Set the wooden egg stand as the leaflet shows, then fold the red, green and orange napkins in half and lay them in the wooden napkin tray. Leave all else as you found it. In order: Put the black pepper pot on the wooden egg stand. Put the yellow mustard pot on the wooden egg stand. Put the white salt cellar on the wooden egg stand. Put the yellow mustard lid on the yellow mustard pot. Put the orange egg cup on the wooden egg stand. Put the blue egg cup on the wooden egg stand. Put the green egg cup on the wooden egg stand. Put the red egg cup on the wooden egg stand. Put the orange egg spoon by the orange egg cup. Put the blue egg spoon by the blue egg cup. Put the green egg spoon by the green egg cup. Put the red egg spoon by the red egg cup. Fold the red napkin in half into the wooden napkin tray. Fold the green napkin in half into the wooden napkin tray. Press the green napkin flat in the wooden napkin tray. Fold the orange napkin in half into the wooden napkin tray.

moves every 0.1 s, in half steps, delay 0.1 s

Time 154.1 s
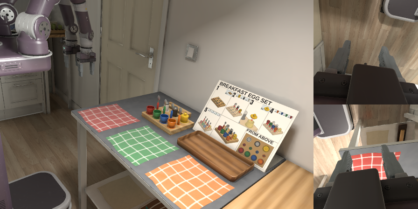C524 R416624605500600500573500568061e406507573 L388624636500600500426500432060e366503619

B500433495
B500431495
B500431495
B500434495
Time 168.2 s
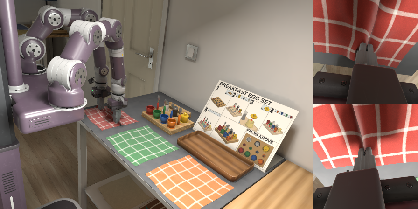C524 R467663549500600500577500564002e458543522 L441663581500600500423500437002e424540568

R500458500 L500458498
R500450498 L500450498
R500446498 L500444498
R500442498 L500442500
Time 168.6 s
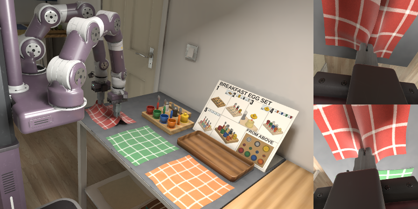C524 R467653549501600500577499564002e456536519 L441654580500600500423500437002e421533566

R500442500 L498442498
R498442500 L500440500
R498442500 L500442500
R500444498 L500446498
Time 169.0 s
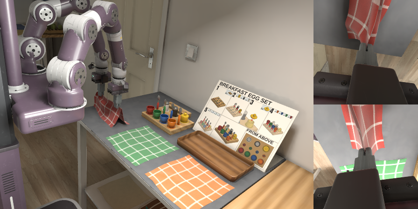C524 R467641549501600500577499564002e454527514 L441641581500600500423500437002e416524562

R500448500 L502448498
R500456500 L500456498
R500464498 L500462500
R500472498 L500472500
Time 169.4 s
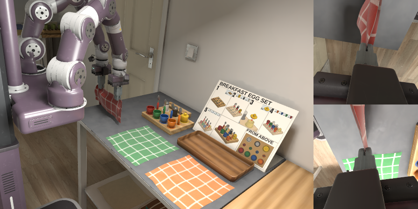C524 R467630549501600500577500564002e452520509 L441631580500600500423500437002e411516558

R498480500 L500480500
hold
R500496498 L498496498
hold
